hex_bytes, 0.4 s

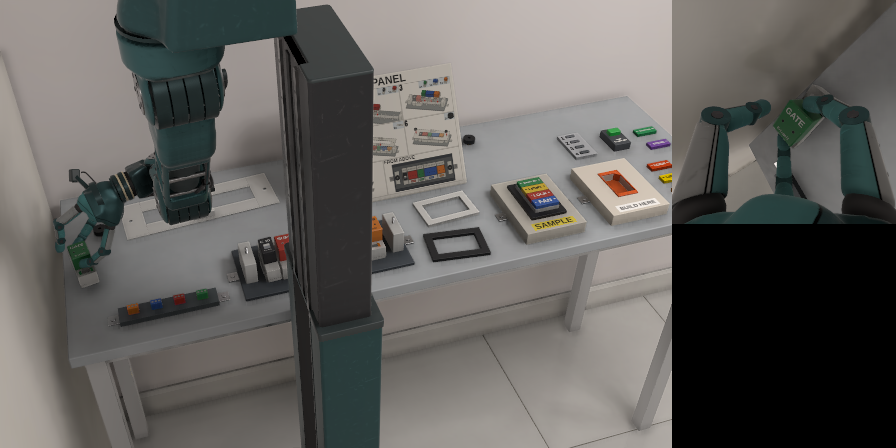R -549 1076 1227, -59 75 -31, 66 67 34, 47, tips 0 -27 152, 30 17 153, -30 17 153. Base. Camera 1159, -1 64 77, 100 2 0

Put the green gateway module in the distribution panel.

6E769A59E80F857845C8C8008008007D07E87F48397DD7F5800800800
